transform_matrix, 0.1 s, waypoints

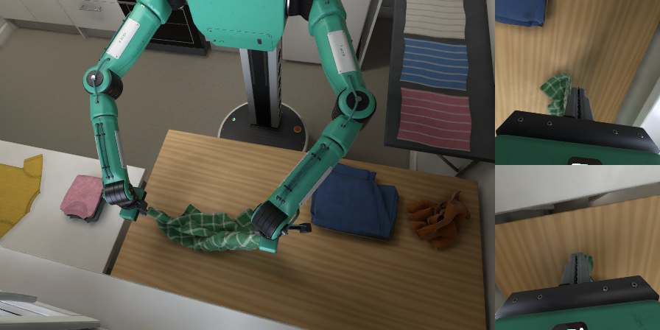R 753 -261 865, 1 0 -100, -100 -1 -1, 2. L 778 248 1019, 0 1 -100, 100 0 0, 2. Base. Camera 981 314 1984, -40 -19 -90, -24 97 -9
right matrix: 0.012 -1.000 0.007 0.753 -1.000 -0.012 -0.001 -0.261 0.001 -0.007 -1.000 0.865; gripper: 0.002
left matrix: -0.001 1.000 0.004 0.778 1.000 0.001 0.005 0.248 0.005 0.004 -1.000 1.019; gripper: 0.002
base: 0.000 0.000 0.000

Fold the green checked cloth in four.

right matrix: 0.003 -1.000 0.003 0.753 -1.000 -0.003 0.001 -0.261 0.000 -0.003 -1.000 0.859; gripper: 0.000
left matrix: -0.004 1.000 0.000 0.779 1.000 0.004 0.009 0.247 0.009 0.000 -1.000 1.017; gripper: 0.000
base: 0.000 -0.001 0.000
